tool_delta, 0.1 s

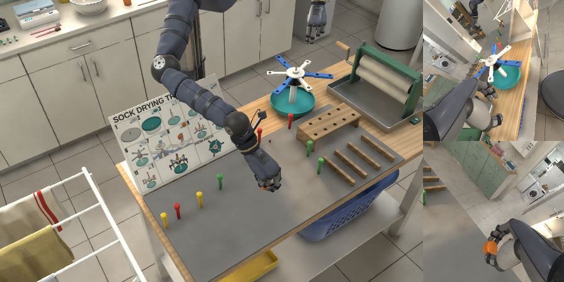R 116 957 769, -3 100 2, 77 3 -64, 23, tips 15 26 124, 24 64 126, 6 64 125, -10 42 56, -22 41 51. L 375 922 1524, 0 100 0, 22 0 98, 35, tips 15 -22 124, 23 -72 125, 6 -72 125, -10 -40 66, -21 -39 60. Base. Camera 1984, -4 71 71, 100 5 0

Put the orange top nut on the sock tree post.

R556476494503499462485t501519495i499489497m500490496r500500500l501500501 L500500500t500500500i500500500m500500500r500500500l500500500 B500500500
